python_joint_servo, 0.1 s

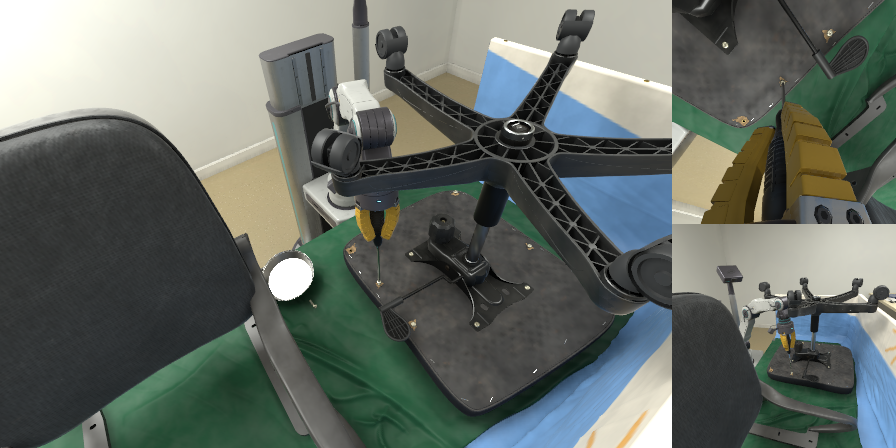R joints 25 24 55 93 -83, 472 -191 994, 12 -6 -99, 84 -53 13, 16. Torso joints 263. Camera 837 -494 1549, -59 33 -74, 56 82 -9
arm.servo_j([0.435, 0.422, 0.963, 1.623, -1.445])
arm.gripper.move(0.016)
torso.move(0.263)

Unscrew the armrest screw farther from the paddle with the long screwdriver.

arm.servo_j([0.438, 0.428, 0.967, 1.626, -1.939])
arm.gripper.move(0.004)
